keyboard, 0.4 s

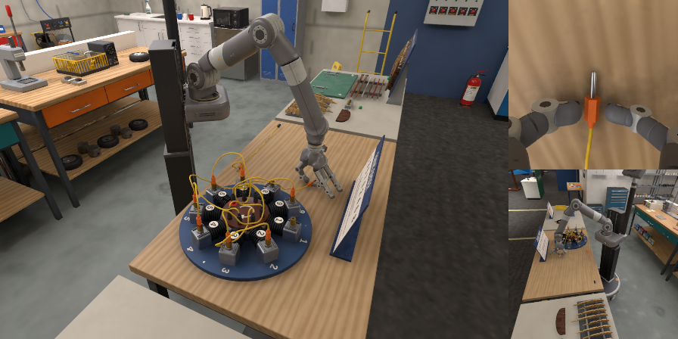R 248 795 1074, 2 100 -2, 72 -3 -69, 23, tips 0 -24 158, 30 125 157, 0 22 160, -30 124 158. Base. Camera 1644, 0 56 83, 100 0 0

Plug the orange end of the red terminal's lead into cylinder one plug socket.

> f5
